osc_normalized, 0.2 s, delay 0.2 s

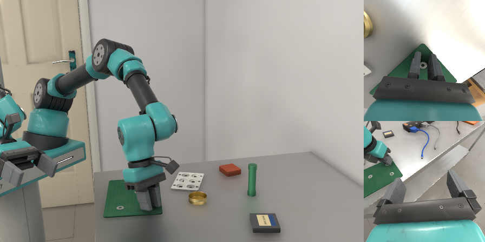R 572 -313 990, 94 3 -35, 10 -98 18, 94. L 755 -114 871, 26 -6 -96, -23 -97 0, 19. Camera 1354 -868 1375, -53 80 -28, 84 55 -2

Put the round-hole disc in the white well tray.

[0.000, 0.000, 0.000, 0.000, 0.000, 0.000, -1.00, 0.005, 0.018, 0.000, 0.000, 0.000, 0.000, 0.65]
